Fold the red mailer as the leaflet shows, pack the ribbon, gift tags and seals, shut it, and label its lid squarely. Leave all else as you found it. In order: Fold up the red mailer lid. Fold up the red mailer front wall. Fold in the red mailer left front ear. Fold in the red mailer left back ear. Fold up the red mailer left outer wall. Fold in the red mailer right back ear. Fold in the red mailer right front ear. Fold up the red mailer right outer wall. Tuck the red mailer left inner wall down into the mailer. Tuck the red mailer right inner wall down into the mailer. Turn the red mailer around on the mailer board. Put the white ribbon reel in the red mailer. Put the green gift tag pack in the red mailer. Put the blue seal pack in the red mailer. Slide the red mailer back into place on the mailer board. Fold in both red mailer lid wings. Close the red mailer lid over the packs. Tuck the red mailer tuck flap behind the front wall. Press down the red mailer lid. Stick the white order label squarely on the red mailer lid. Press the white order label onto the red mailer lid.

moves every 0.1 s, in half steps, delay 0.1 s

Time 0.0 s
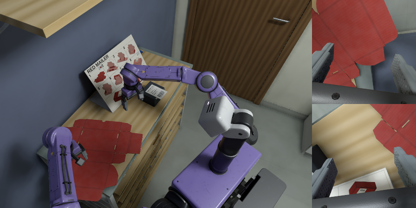C551 R475723430500600500428500431094e558671419 L419722344500600500428500431094e452678268

hold
R500496500 L500496500
R500486500e500486500 L500486500e500486500
R500470500e500470500 L500470500e500470500
R500454500e500454500 L502454499e500454500
R502442499e499446498 L502442499e500446500
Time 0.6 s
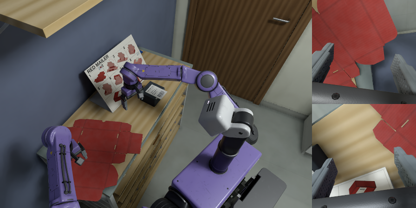C551 R474721430500600500428500431094e558669419 L418720344500600500428500431094e452676268

R502434499e499444496 L502434499e502440501
R501436502e499444498 L500436500e502442501
R500444500e500446500 L500442500e501444502
R500450500e501446502 L500448500e500448500
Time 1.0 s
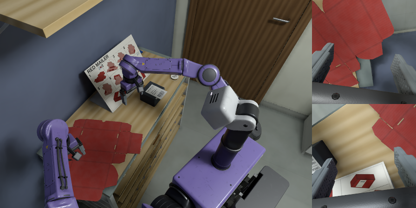C551 R475709430500600500428500431094e558657419 L419708344500600500428500431094e452664268

R500448500e500446500 L500448500e500446500
R500446500e500446500 L500448500e500446500
R500446500e500446500 L500446500e500446500
R502446499e500446500 L500444500e500446500
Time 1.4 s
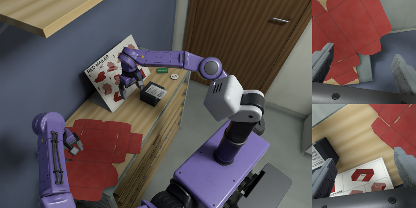C551 R474700430500600500428500431094e558648419 L419699344500600500428500431094e452655268

R502448499e500448500 L500446500e500448500
R501450502e500450500 L500450500e500450500
R500456500e501452502 L502456499e499452498
R500466500e501456504 L502468499e497460497
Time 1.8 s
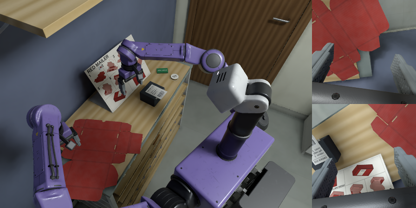C551 R475691430500600500428500431094e558639419 L418690344500600500428500431094e452646268

L500482500
hold
hold
hold
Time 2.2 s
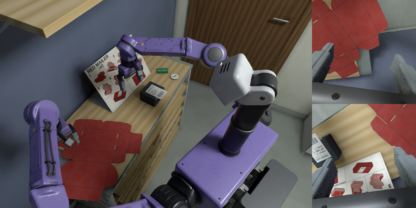C551 R475688430500600500428500431094e558635419 L419687344500600500428500431094e452643268

hold
hold
B501500501
B505500511
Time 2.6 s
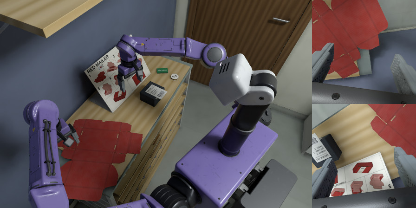C551 R475688430500600500428500431094e558635419 L418687344500600500428500431094e452643268

B512500529
L498500499 B520501547
R491502498 B523501554
B521501548
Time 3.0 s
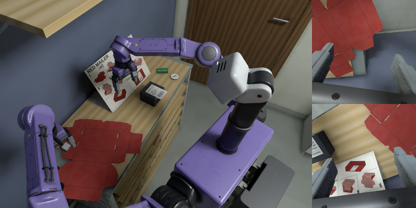C551 R462688425499600500434499425094e543635422 L414687334500600500434500425094e454643260

L498502499 B514500532
hold
R514494505 L514494505
L512492505
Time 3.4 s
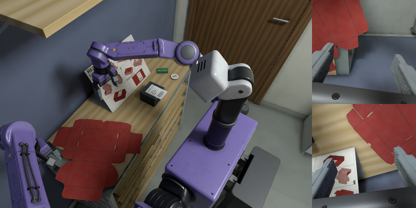C551 R448689419501600500440500420094e534636423 L408688325501600500440501420094e455643256

hold
hold
hold
L498502499
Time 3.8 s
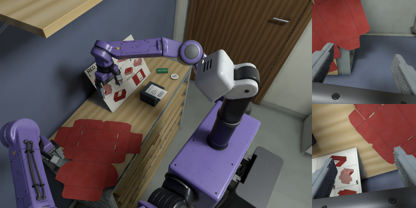C551 R450688420500600500440500420094e535635423 L409687326500600500440500420094e455643256

hold
hold
hold
hold
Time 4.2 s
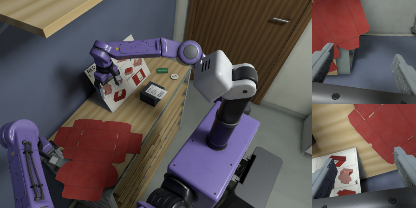C551 R451688420500600500440500420094e534635423 L410687326500600500440500420094e455643256

hold
R498476540539506512460
R495446574574510529460
R478410570599508552460
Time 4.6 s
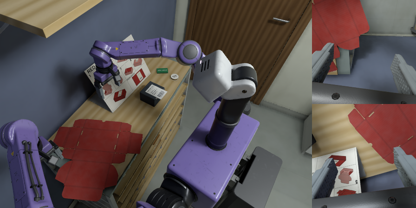C551 R450687423497599510439506421064e537631422 L409687326500600500440500420094e455643256

R454390529596502569460
R430380465575496585461
R420382418549492596500 L501510504505500496460
R424392388518492603500 L509554535529504476460
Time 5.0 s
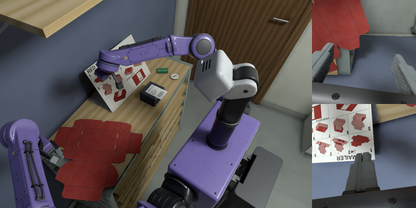C551 R442669427462572558431519430000e545619413 L410687326500600500440500420088e455643256

R438406378493494603500 L521600569558506453460
R451422381467498600500 L513624606586500443460
R462436390449500595500 L486614624604486449460
R470452407431504587500 L435588626608464469479
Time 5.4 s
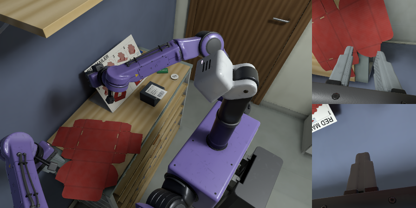C551 R432653407427540555433474430000e548616409 L412703338525591532444541428012e450655255

R480468427416508581500 L387564612601442489500
R487490445404514572500 L347546583580426505500
R492512463397518563500 L325538550562416514500
R491536475392522552500 L314536516541412520500
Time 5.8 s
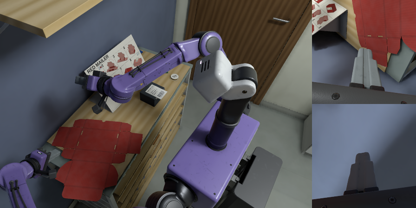C551 R428648394414526544456419461000e545619414 L394714357513557581469580449000e447666256

R492558486387524543500 L311538490527408522500
R493580489384528532500 L312536466514408519500
R495596491384534523500 L319532444505406517500
R497612490384538515500 L331524420498408517500
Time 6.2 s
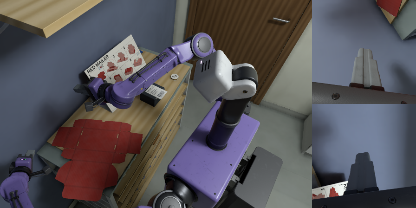C551 R427656391413530539476405518000e541626420 L366720356469543585484585450000e445670259

R500622485386542508500 L345512397492408517500
R505632480387546502500 L364494375488412516500
R511638472389550495500 L382480364485414512500
R520644466392556490500e461610523 L413492379481414505500
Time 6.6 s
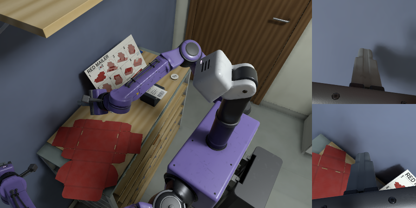C551 R426676389419549532495438579000e534640427 L339723341428541556504583444000e442667267

R527644455394560485500e465614518 L446516407481416497500
R533646447397564478500e469614508 L482550451484424486500
R539644439401566473500 L512576484489434476500
R549638429408568467500 L545592506494442462500e504516619
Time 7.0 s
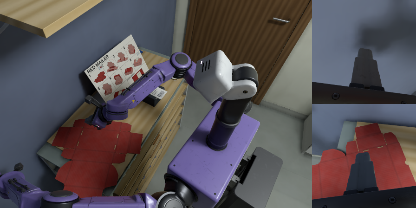C551 R430701382433571519525497597000e527659430 L327725324412545513531577445000e440656287

R555630421413570462500 L570596514495446450500e502530576
R565622410418572456500 L602590524498448432500
R573618401422576451500 L631580539503450418500
R581610395426578443500 L654558564511454410500
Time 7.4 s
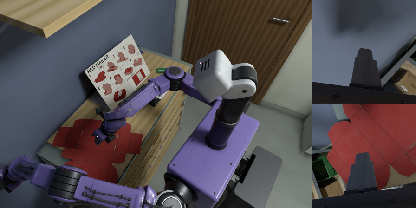C551 R440727367457590496569535563000e524682427 L339743326431570480571559461000e441661304

R587600387431578436500 L666538583515458409500
R593586383435576431500 L666516600519464416500
R594578381443572428500 L658508606517470425500
R569584413461552447500 L613532581513480449500
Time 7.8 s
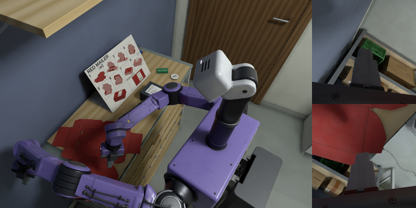C551 R453742350482595474596523517000e524697422 L363749337474593475596522482000e441664308

R537592453479528470500 L562566545507490471500
R511576487 L521568515
L503542503
R498512501500500500500
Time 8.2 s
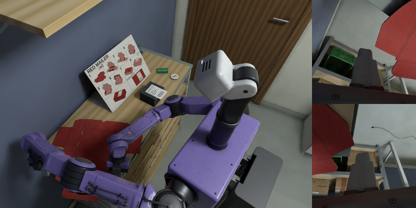C551 R462758339497591460600500491000e528710415 L378758348498598479600500491000e442673315

hold
hold
L500498500
hold
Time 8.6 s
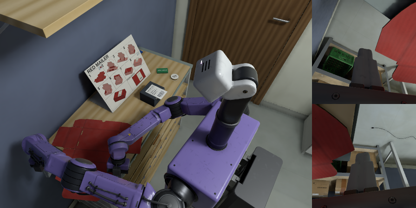C551 R462759338497591460600500491000e528710415 L378759347498598479600500491000e442673314

hold
L498500501
hold
hold
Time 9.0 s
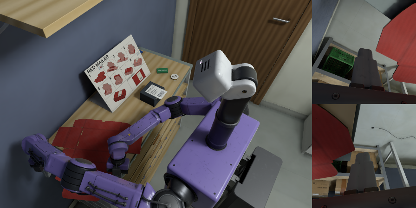C551 R462759339497591460600500491000e527710415 L377759347498598479600500491000e442673314

hold
R498500501
hold
R500508500 L502510499
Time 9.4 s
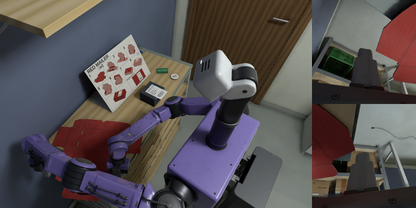C551 R461759339497591460600500491000e527710415 L377759348498598479600500491000e442673315

R504528499 L504532501
R503544497500502500500 L507548502500502500500
R499546498 L509548502
R494532500 L509534502
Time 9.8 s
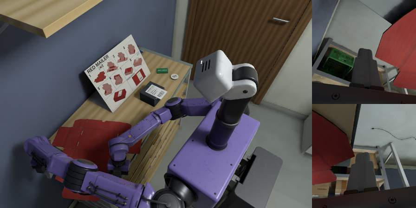C551 R462764338496591460600500491000e528713414 L378765348498598479600500491000e443678316

R492518500 L510518499
R490506501 L512506499
R490500501 L514500498
R490498501 L510498499
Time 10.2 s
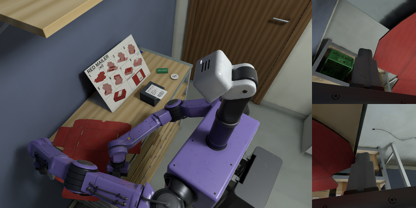C551 R460767338496591460600500490000e528713413 L380768348498598479600500490000e442677315

hold
hold
hold
R508498506501496502500 L517500493499496498500
R524498512501492502500 L529500486499490498500
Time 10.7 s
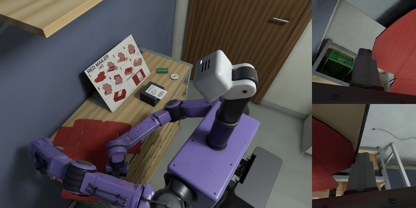C551 R460767338497591460600499491000e528713412 L380767348497598479600501490000e442676314

R545500519501486502500 L549500474499484498500e493444467
R559500525501480502500 L566500468500480500500
R571500530500476500500 L579500462499476498500
R576498535500474500500 L585500462499474498500
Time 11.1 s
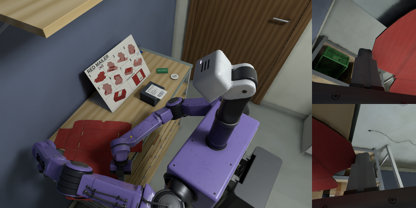C551 R468767341500591459600500500000e532714419 L388767343499598479600501499000e441665307

R576498537500474500500 L589500463499472498500
R575498538501474502500 L589500463499472498500
R573500540501472502500 L592500466501472496500
R572500543500472500500 L593500468501474496500
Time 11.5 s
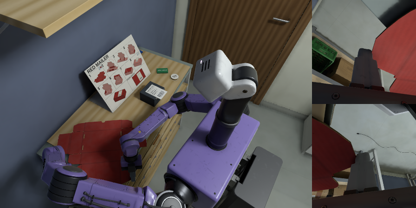C551 R481767347506591460599500515000e539713429 L402767337501598480599502515000e441656299

R570500543500472500500 L594500472499474496500
R567500546500474500500 L595500474499474498500e510464476
R565500547501474502500 L596500478499472498500e511466480
R563498549501474502500 L596500480499472498500e512466482
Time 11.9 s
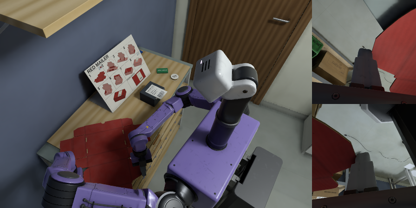C551 R492767353512591461596500529000e543712435 L415767332505598480596501528000e442652295

R561498550501472502500 L597500482499472496500e510472483
R557498551500472500500 L597500484501474496500e509476487
R555498551500474500500 L596500486501474496500
R554498552500474500500e542482534 L596500488499472498500
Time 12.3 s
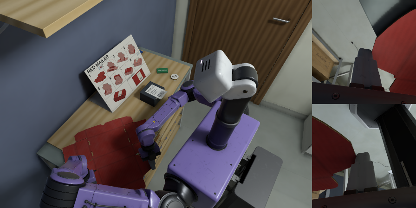C551 R504767363519591464589500545000e552707444 L432767329508598482589501545000e444645292

R552500552501474502500 L597500492499472498500
R550500555501472502500 L598500494499472498500
R546500556499472502500 L597500498501474496500
R544498556498472501500 L598500500501474496500
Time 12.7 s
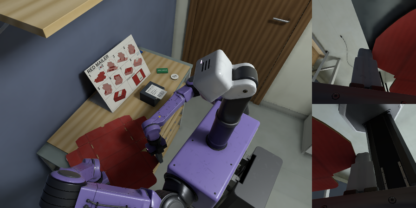C551 R513767372524591467581500559000e559704450 L448767327511598483581501559000e446642292

R542498555500474500500 L596500503501474496500
R539498558501474502500 L597500505499474498500
R536498555501474502500 L593500508499474498500
R531498554499474502500 L588500511501476498500e508492537
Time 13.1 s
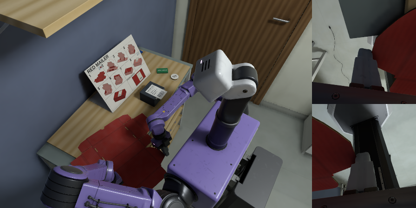C551 R521767382529591471571500571000e566699454 L463768327514598485571501571000e447640296

R526500543500478500500 L574500511501480498500
R519500532500484500500 L556500509501484498500
R512500520 L533500506
R505498511 L515500502
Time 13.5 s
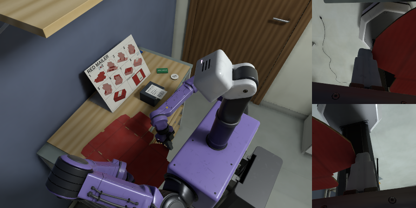C551 R526767389532591475562499579000e570695456 L475767328515598487562501579000e448639301

R507496511 L500498494
R508498514498498507500 L492492488
R494510522490498532500 L490470486
R476524527481496561500 L491450496502502499500
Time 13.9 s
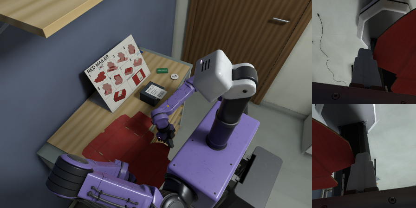C551 R527766392531592475561501579000e574694457 L475767327516598487561500579000e449638298

R461532531475496584500 L483454529511512495500
R457534532472496595500 L472472566522522490500
R455534531470496595500 L461488592531532483500
R453534532471496593500 L454494598535536482500
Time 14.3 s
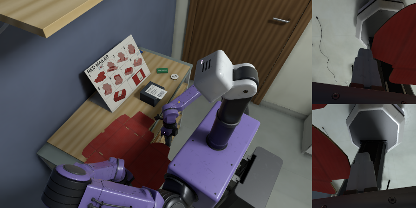C551 R521772397487592462549539578000e599694457 L472760333519598494567492574000e448638289

R458528528477498581500 L458496588531532483500
R465524524481500567500e551510482 L463498576527528486500
R475518521484500556500e533520483 L470498571526526489500
R484514517490502538500 L467496577528528488500
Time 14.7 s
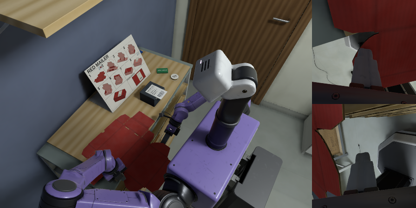C551 R514776401451571450523566571000e609695454 L465759348529596506578473557000e443648286

L462496589531532485500
L456496597535534482500
L455496599536536482500
L455496601537536484500
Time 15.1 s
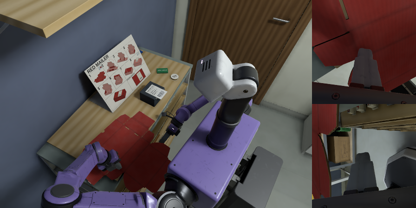C551 R512778403442562448515571569000e610696453 L459759363540590516583457535000e440659288

R500500500 L458494603537536484500
R500500500 L460494602537536484500
L458496603537538484500
L458498603536538482500
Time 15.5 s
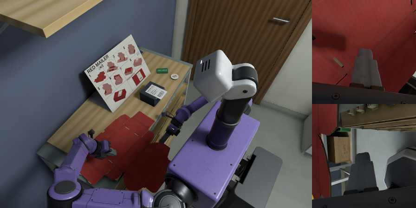C551 R512778403442563448515571569000e610696453 L451758380553581524583444506000e439672298

L458502598536536482500
L469518577527526486500
L484536548519516493500
L496540522
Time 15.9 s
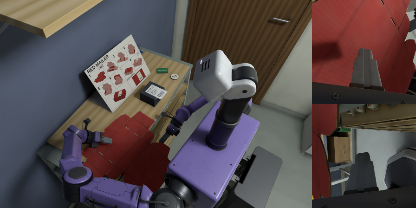C551 R512778403442563448515571569000e610696453 L444759396566570527575437480000e443684315

L500534506
L499524502
L500522500
L500522500
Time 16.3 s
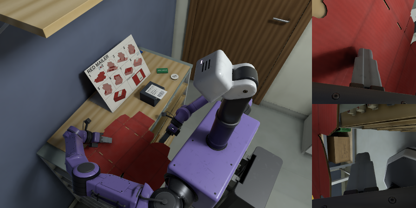C551 R512778402442563448515571569000e610696453 L444764397567569528574437476000e445688317

hold
hold
hold
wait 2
R497502503
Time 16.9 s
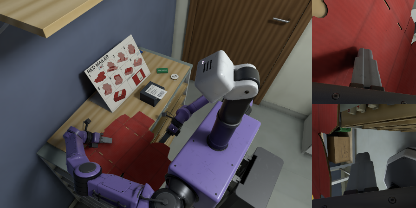C551 R512778402442562448515571569000e610696453 L444764397567569528574437476000e445689318

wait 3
R476508480
R457514456
R441516435
R443508435
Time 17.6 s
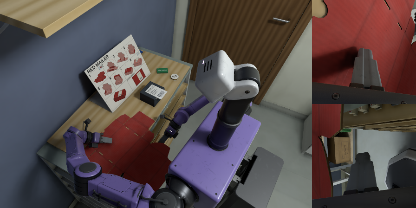C551 R507780396442562448514571569000e604700454 L444764397567569528574437476000e445688318

R458482453488506495500
R477454477477512492500
R491434496464516489500
R495426504459516488500
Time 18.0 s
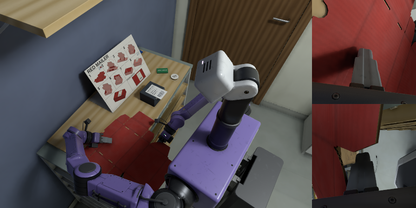C551 R502775390441560446519576563000e599702454 L444764397567568528574437476000e445688318

R493426506459516488500
R489424507465516493500
R482426511473514499500
R473428516483512507500
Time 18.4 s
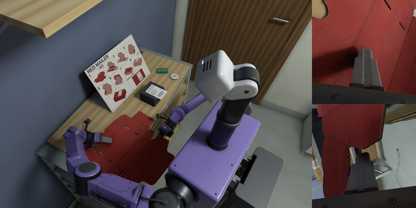C551 R501761391438549439529587540000e605698454 L444763397567568528574437476000e445688318

R461432523490510509500
R448436531492508510500
R438446538492504508500
R428458540491502506500
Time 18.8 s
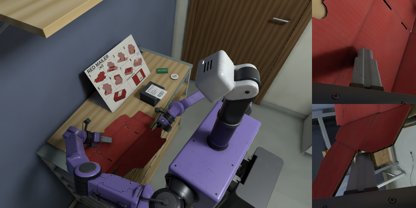C551 R494750396432542439526590534000e605697454 L444763397567568529574437476000e445688318

R422472540498496501500e452520505
R417484539502492493500
R415500538505484488500
R420514541505482486500
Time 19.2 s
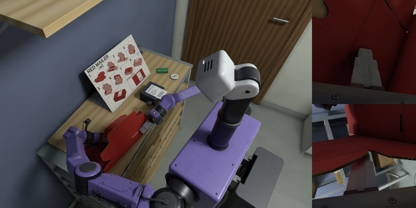C551 R482746402436543436527590534000e595700456 L444764397567569528574437476000e445689318

R444516532503486489500
R473510516
R517498493501506502500
R552492479500514508500
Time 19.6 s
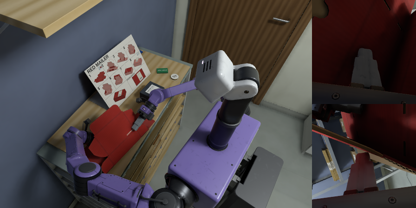C551 R476747406442546433528589537000e588701456 L444764397567568528574437476000e445688318

R583496471497516511500
R598504471499514511500
R599520477502506501500
R594524489510498491500
